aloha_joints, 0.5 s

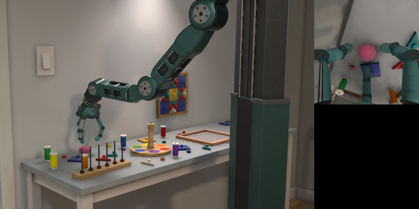R joints 50 35 59 -14 -51 -159, 432 -458 72, 4 -8 -100, -40 91 -9, 64, tips 0 -40 153, 35 20 152, -35 20 153. Torso joints 696. Base. Camera 650 1326 481, -28 -95 -15, -96 28 1
[0.873, 0.617, 1.023, -0.251, -0.890, -2.778, 0.43, 0.000, -0.040, 0.153, 0.035, 0.020, 0.152, -0.035, 0.020, 0.153, 0.696, 0.000, 0.000, 0.000]

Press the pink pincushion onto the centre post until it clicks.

[0.863, 0.635, 0.960, -0.220, -0.853, -2.822, 0.43, 0.000, -0.040, 0.153, 0.035, 0.020, 0.152, -0.035, 0.020, 0.153, 0.696, 0.000, 0.000, 0.000]
